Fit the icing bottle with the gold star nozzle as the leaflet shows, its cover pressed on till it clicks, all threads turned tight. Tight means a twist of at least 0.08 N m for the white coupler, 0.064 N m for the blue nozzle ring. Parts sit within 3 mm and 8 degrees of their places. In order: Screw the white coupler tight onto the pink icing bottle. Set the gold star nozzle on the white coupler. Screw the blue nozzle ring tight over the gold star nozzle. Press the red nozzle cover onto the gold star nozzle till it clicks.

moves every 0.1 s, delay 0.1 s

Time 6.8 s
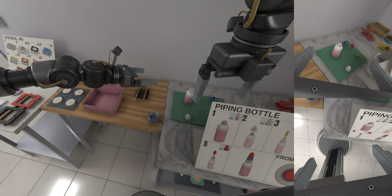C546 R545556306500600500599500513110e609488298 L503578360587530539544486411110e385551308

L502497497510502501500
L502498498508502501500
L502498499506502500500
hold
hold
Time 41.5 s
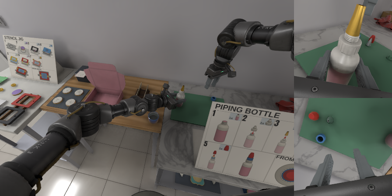C546 R594620386499600499414499449041e606533328 L552631380587526543544500410045e445591314

R531538506501483500500e504534504
R518533504501490500500e502528503
R509523501e501519501
R503511500
hold
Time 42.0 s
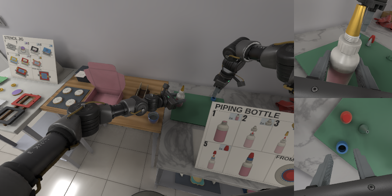C546 R606635388500600500427500432041e607545330 L552631380587526543544500410045e445591314

R499499500500500500500
hold
hold
R500505500
R500510500
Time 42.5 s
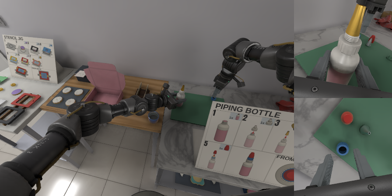C546 R606635388500600500427500432041e607545330 L553631380587526543544500410045e445591314

R500515500
R500517501
R500516501
R499515500
R499511500e499511501
